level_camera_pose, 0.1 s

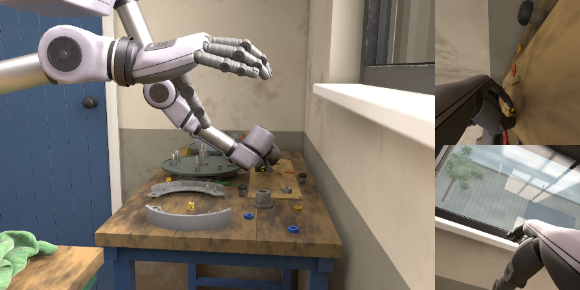R 21 36 571, 72 67 18, 69 -68 -25, 96, tips 15 -12 123, 26 105 124, 5 106 125, -16 106 122, -40 102 103. L 150 331 1320, -32 69 65, -80 17 -58, 7, tips 14 -32 124, 22 -65 126, 5 -44 74, -11 -40 66, -27 -38 60. Base. Camera 346, 0 19 98, 100 0 0
R505509393572567518569432475096t500500500i500500500m500500500r500500500l500500500 L537583580468569565420517442007t500500500i500500500m500500500r500500500l500500500 B500500500

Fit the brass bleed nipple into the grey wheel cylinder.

L537583580468569565420517442000t501496499i499509498m500500497r500500497l500500498
